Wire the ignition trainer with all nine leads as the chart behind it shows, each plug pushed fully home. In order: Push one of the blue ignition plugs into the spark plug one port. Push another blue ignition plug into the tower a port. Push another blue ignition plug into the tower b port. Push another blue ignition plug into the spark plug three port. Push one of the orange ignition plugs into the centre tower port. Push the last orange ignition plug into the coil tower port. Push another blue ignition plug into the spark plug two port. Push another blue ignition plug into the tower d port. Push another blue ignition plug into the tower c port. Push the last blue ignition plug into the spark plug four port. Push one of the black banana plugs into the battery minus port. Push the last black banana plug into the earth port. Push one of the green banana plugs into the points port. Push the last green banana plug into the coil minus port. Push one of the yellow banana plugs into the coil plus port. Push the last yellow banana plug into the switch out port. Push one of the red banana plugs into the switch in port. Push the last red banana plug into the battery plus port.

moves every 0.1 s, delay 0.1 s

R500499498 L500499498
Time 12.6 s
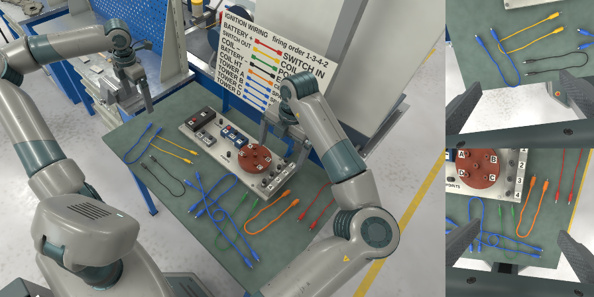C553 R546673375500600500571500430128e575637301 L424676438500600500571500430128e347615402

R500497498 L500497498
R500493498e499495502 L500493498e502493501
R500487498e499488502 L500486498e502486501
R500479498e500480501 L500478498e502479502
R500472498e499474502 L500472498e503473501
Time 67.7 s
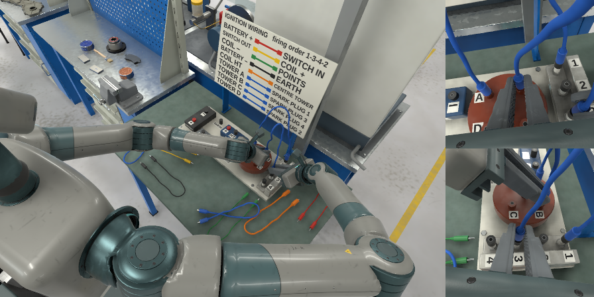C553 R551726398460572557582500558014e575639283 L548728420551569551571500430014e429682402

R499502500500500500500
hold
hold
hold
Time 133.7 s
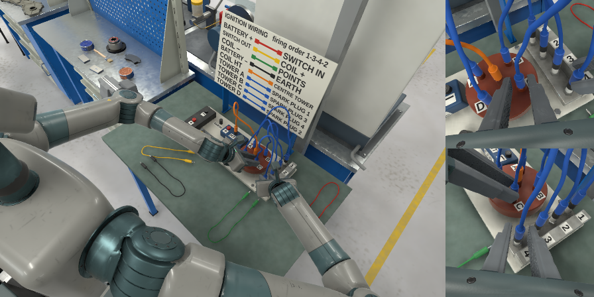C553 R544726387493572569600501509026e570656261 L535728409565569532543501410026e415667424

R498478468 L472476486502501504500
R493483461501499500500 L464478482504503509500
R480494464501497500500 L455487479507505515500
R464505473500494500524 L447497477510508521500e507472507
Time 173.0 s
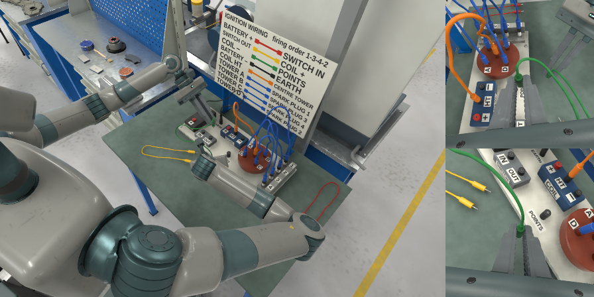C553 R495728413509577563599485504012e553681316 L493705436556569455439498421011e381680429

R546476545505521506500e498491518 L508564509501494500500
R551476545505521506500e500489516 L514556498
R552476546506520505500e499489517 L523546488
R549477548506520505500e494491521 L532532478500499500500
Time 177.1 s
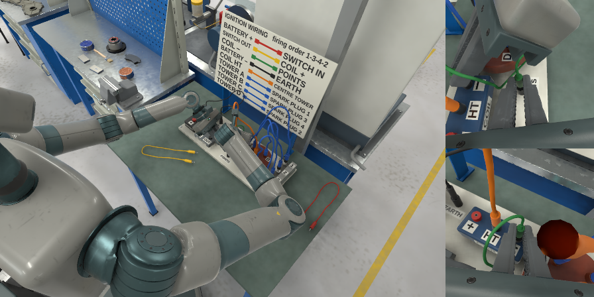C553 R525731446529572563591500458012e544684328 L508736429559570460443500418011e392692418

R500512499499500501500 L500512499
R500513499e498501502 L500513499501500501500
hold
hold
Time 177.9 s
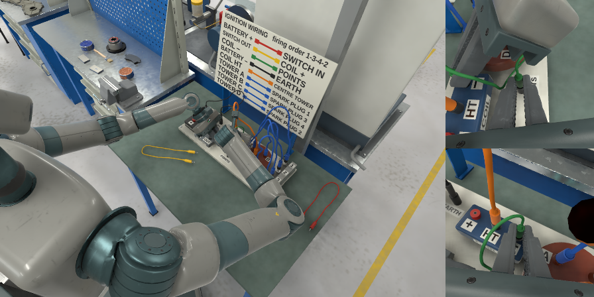C553 R525733446529572563591500458012e544684328 L508738429559570460443500418011e393692417

L499497499
hold
hold
hold
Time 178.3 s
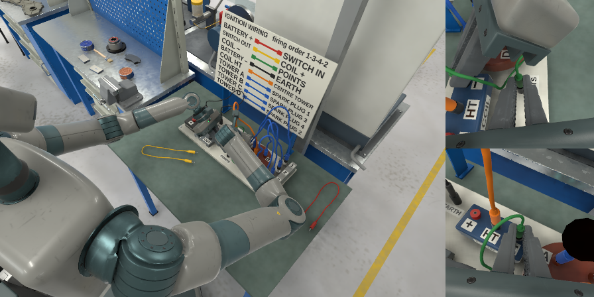C553 R525733447528573563591500458012e544684328 L508738429558571460443500418011e393692418

R499498498500500499514 L499497499500500500515
R499498498500500499512 L499497499500500500512
R499497499
hold
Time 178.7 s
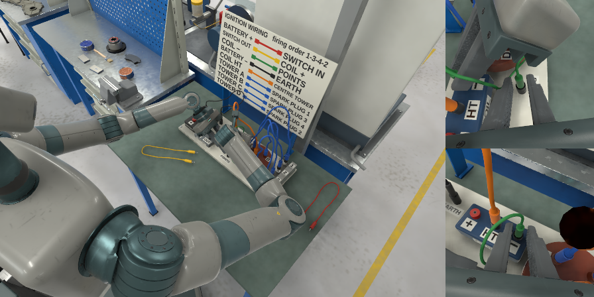C553 R525733446529572563591500458024e544684328 L508737429558571460443500418023e393692418

hold
hold
hold
R498496497500500501500 L497497501
R496492494 L493493503
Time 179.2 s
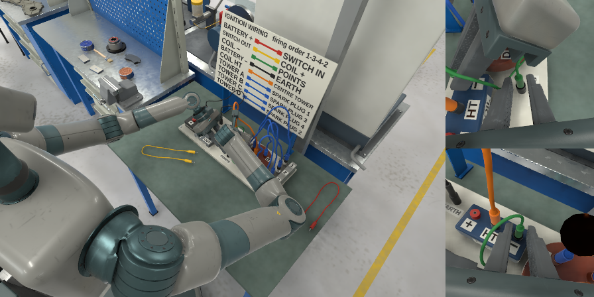C553 R525733446529572563591500458024e544684328 L508737429558571460443500418023e393692418

R494484488 L487484508
R491476482500500501500 L481475511
R489466477 L476464514
R488458473e514486494 L474456516
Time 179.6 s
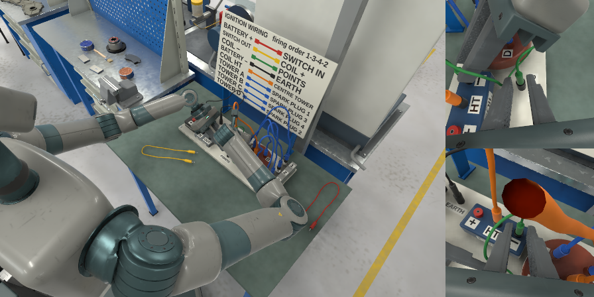C553 R523728443528573563591501458024e547682326 L504733432558571460443500418023e388690421

R486451470e514483496 L473450516499499500500
R485449466e514482497 L473449515497497501500
R481456459e512487493 L476458511494492503500
R478466451500499500533e511493488 L480469506490487506500
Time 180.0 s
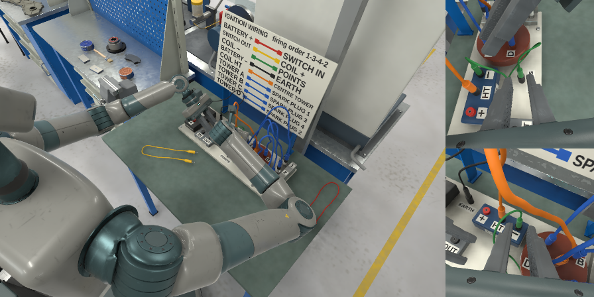C553 R519715435528573563591501458024e550679324 L497719436559571460444499417023e383687425

R475482445499497500500e510500481 L484482499486482508500
R473495443499493500540e510504474 L487491496483479510500
R473506449499487500540e512503466 L489496494482476510500
R473514457500480500540e515501459 L490498494481475511500
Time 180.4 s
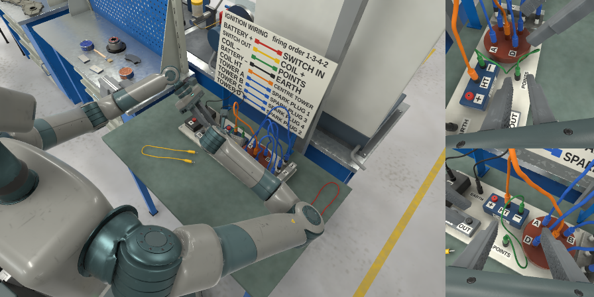C553 R511707417525573564593501462087e555678316 L491712437560570462463481409023e376686426

R472521461501475499523e517499452 L489499493481475510500
R471526463502473499500 L489499493480475510500
R474534467502476500500 L490499493480475510500
R479540472502482500500 L490499493480475510500
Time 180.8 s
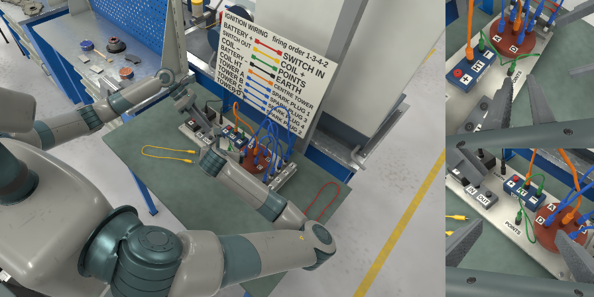C553 R502714405508572569599500488120e560678301 L488711436562569464493459409023e372689425

R486540481501489500500 L489499493480475510500
R492533490 L489499494479475509500
R496521496 L489499494479475509500
R498511498 L489499494479476509500
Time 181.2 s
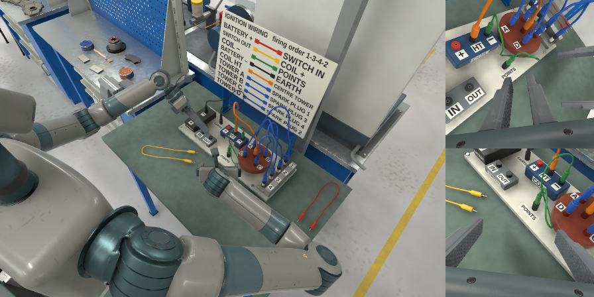C553 R498725399500571571600500500120e559681293 L485711434564569466519443420023e368691423

L489499494479476509500
R499501499 L489499493479476509500
L490499493479475509500
L490499493479475508500
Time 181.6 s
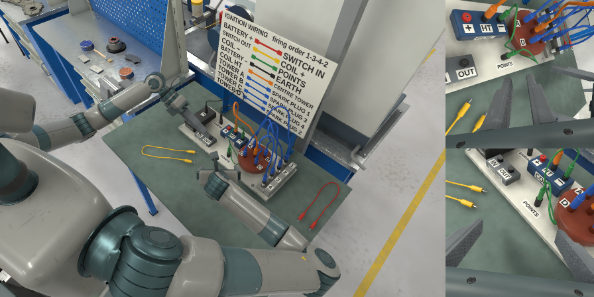C553 R498728399500571571600500500120e559682292 L482711432566568468544430444023e364694421

L490500493478476508500
L489502494478476508500
L489504493478476508500
L489506494478476507511
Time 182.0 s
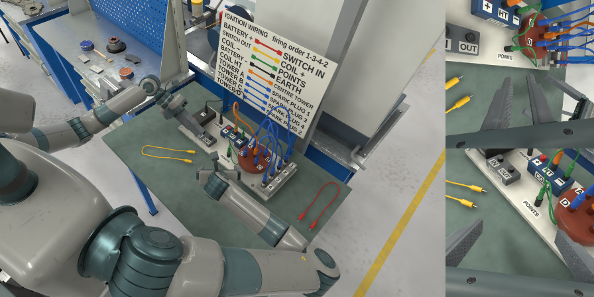C553 R498728399500571571600500500120e558682292 L479712430568567471564426480023e360698417

L489508493478476507500
L489509493478476507522
L490509493477476507500
L490509493477476507500
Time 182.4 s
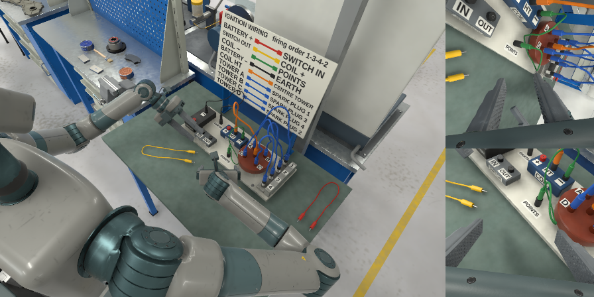C553 R498728399500571571600500500120e559682292 L475714428570566473571431516045e356703412

L490509494477476507500
L489509494477477506500
L489509493477477506500
L489510494477477506500
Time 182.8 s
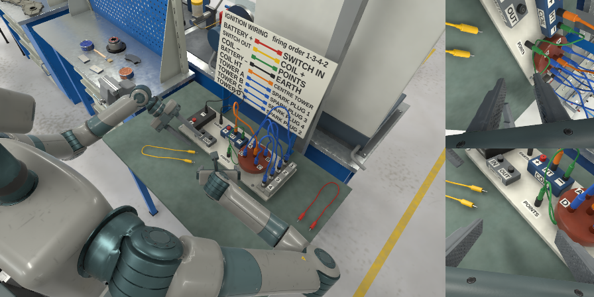C553 R498728399500571571600500500120e558682292 L473717427572565475568443547045e354706409

L490515493477477506500
L490520494476477506500
L490527493476477505500
L490532493476477505500
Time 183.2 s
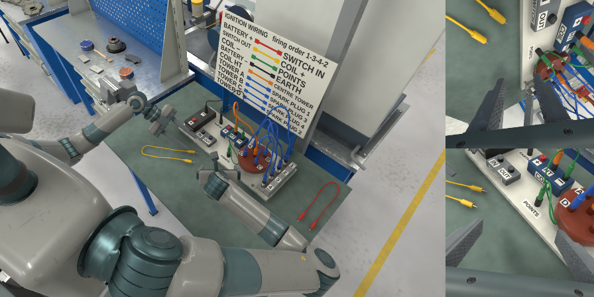C553 R498728399500571571600500500120e559682292 L470722425574563477555463575045e351710402

L490535493477478505500
L490534494478479505500
L491528495482483504500
L493520496487487503500
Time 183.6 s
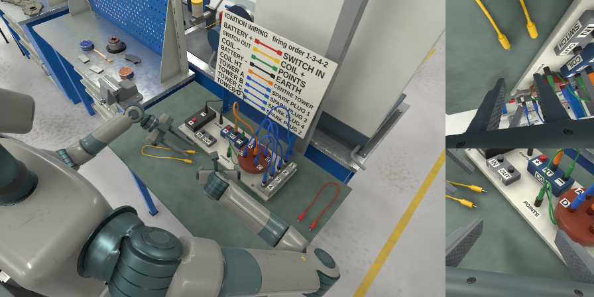C553 R498728399500571571600500500120e559682292 L467732423576562479536488593045e348716393

L496511497
hold
L499502499499499500500
hold
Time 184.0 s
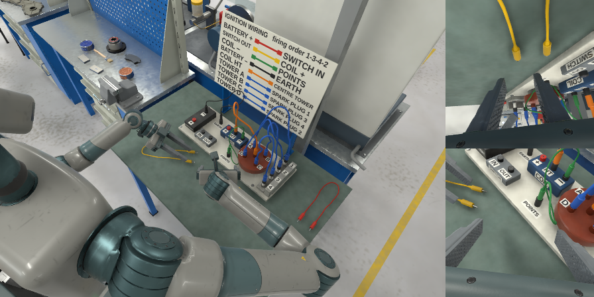C553 R498728399500571571600500500120e558682292 L465738422576562480525500597045e347718388

hold
hold
L499502500500500500494
L499506500500500500482
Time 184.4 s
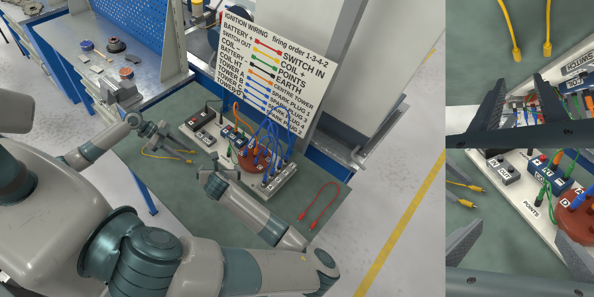C553 R498728399500571571600500500120e558682292 L465738422576561480525500597045e347719388

L499512501
L498516501500501500500
L498519501
L498520501
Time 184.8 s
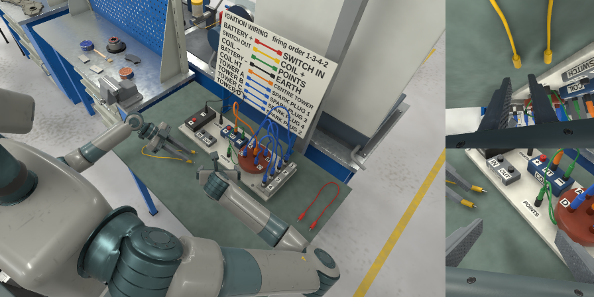C553 R498728399500571571600500500120e558682292 L465743423576561479526500597027e347719387

L499519500
L499516500501500500503
L499512499
L500508500500500500495
